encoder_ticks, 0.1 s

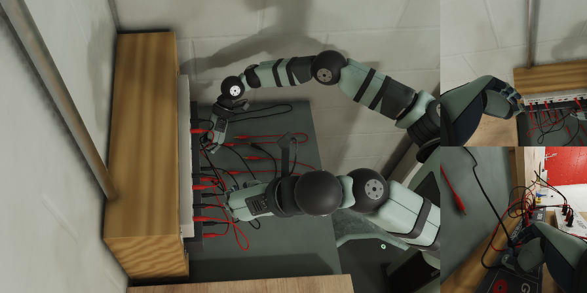R joints 106 35 9 52 -41 -40 -104, 650 -329 144, 56 0 -83, -1 100 0, 2, tips 16 28 90, 15 48 92, 5 38 53, -9 36 47. L joints 154 -1 34 49 31 -62 29, 585 26 587, 4 -61 -79, -92 -33 20, 9, tips 13 -29 105, 18 -50 105, 3 -50 105, -10 -51 102. Torso joints 752. Base. Camera 639 380 1363, -2 -50 -87, -100 6 -1
3257,2447,2149,2642,1578,1598,859,2,16,28,90,15,48,92,5,38,53,-9,36,47,3795,2037,2430,2605,2396,1338,2373,9,13,-29,105,18,-50,105,3,-50,105,-10,-51,102,752,0,0,2048

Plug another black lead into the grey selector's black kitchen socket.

3255,2447,2152,2637,1579,1597,860,6,14,24,90,14,55,91,5,37,61,-9,34,52,3794,2038,2430,2605,2396,1338,2373,9,13,-28,105,18,-51,106,4,-50,105,-10,-51,102,752,0,0,2048
